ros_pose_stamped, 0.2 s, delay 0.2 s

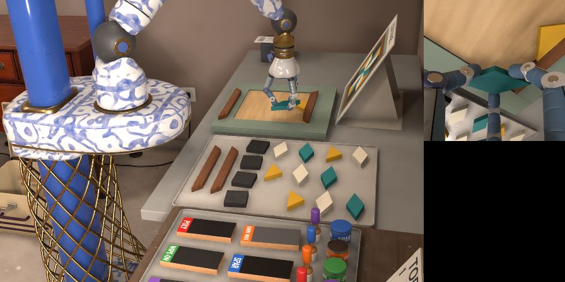R 458 277 875, 1 0 -100, 99 12 1, 43, tips 0 -28 146, 25 15 146, -26 15 146. Base. Camera 718 -1303 1594, -27 84 -46, 96 27 -7
pose: {position: {x: 0.4582, y: 0.2775, z: 0.8750}, orientation: {x: 0.663, y: 0.749, z: 0.002, w: 0.004}}
gripper: {position: 0.0425}
thumb: {thumb_x: 0.0000, thumb_y: -0.0285, thumb_z: 0.1465}
index: {index_x: 0.0249, index_y: 0.0154, index_z: 0.1456}
middle: {middle_x: -0.0262, middle_y: 0.0146, middle_z: 0.1464}
base: {forward: 0.0000, left: 0.0000, turn_left: 0.000}

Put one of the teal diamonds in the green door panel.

pose: {position: {x: 0.4548, y: 0.3819, z: 0.8639}, orientation: {x: 0.735, y: 0.679, z: 0.003, w: 0.000}}
gripper: {position: 0.0276}
thumb: {thumb_x: 0.0000, thumb_y: -0.0258, thumb_z: 0.1457}
index: {index_x: 0.0217, index_y: 0.0147, index_z: 0.1446}
middle: {middle_x: -0.0209, middle_y: 0.0112, middle_z: 0.1453}
base: {forward: 0.0000, left: -0.0001, turn_left: 0.000}
